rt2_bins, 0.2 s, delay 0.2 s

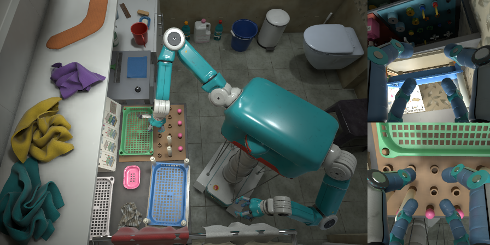R 274 -496 180, 14 -16 -98, -98 10 -16, 44, tips 0 -28 123, 29 0 123, 0 29 123, -29 0 123. L 353 79 125, 37 -53 -76, 46 82 -34, 50, tips 0 32 123, 32 0 123, 0 -32 123, -32 0 123. Base. Camera 601 -95 1316, -35 -24 -91, -59 81 1

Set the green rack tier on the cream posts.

0 124 112 98 127 126 129 166 128 128 128 128 128 128 128 128 128 128 128 128 128 128 128 128 128 128 153 128 128 128 128 128 128 128 128 128 128 128 128 128 128 128
